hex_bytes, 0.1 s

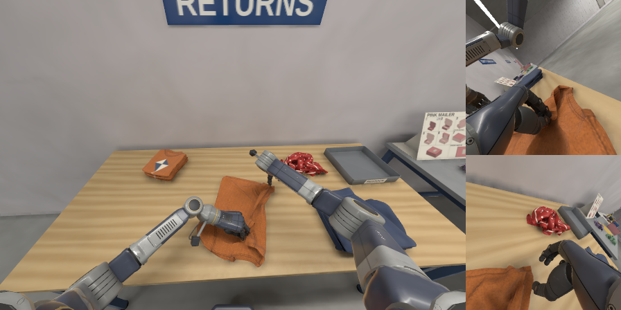R 208 604 512, 0 100 1, 80 0 60, 42, tips 15 18 124, 24 75 125, 6 75 125, -10 40 66, -22 40 59. L 38 650 264, 42 91 -6, -90 42 13, 0, tips 14 -41 124, 23 -47 124, 6 -51 125, -10 -43 56, -22 -42 51. Base. Head 0 40. Camera 1506, 0 65 76, 100 0 0

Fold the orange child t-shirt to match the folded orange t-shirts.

7EF7FA8018078028C98E7800800800800800800800800800800800800800800800800800800800800800FFF800800800800800800800800800800800800800800800800800800800800
